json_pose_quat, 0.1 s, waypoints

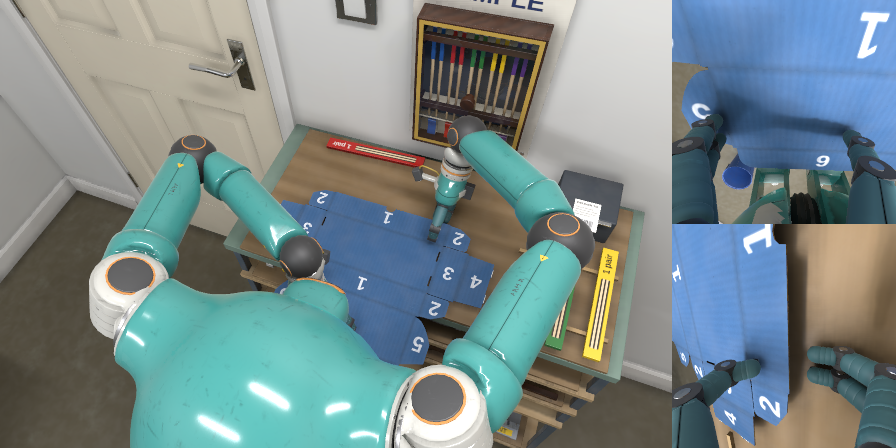R 492 -108 879, -34 8 -94, 94 2 -34, 45, tips 0 -32 129, 12 30 130, -12 30 130. L 229 61 857, 0 0 -100, -2 -100 0, 126, tips 0 75 145, 12 -74 146, -12 -73 147. Base. Camera -128 -234 1855, 48 29 -83, 39 -92 -9
{"right": {"position": [0.492, -0.108, 0.879], "rotation": [0.152, -0.694, -0.697, 0.093], "gripper": 0.045, "thumb": [0.000, -0.032, 0.129], "index": [0.012, 0.030, 0.130], "middle": [-0.012, 0.030, 0.130]}, "left": {"position": [0.229, 0.061, 0.857], "rotation": [0.002, -1.000, 0.008, -0.001], "gripper": 0.126, "thumb": [0.000, 0.075, 0.145], "index": [0.012, -0.074, 0.146], "middle": [-0.012, -0.073, 0.147]}, "base": [0.000, 0.000, 0.000]}

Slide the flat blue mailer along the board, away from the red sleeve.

{"right": {"position": [0.477, -0.109, 0.879], "rotation": [0.151, -0.693, -0.699, 0.091], "index": [0.012, 0.030, 0.131], "middle": [-0.012, 0.030, 0.131]}, "left": {"position": [0.229, 0.060, 0.853], "thumb": [0.000, 0.074, 0.145], "middle": [-0.012, -0.074, 0.147]}}
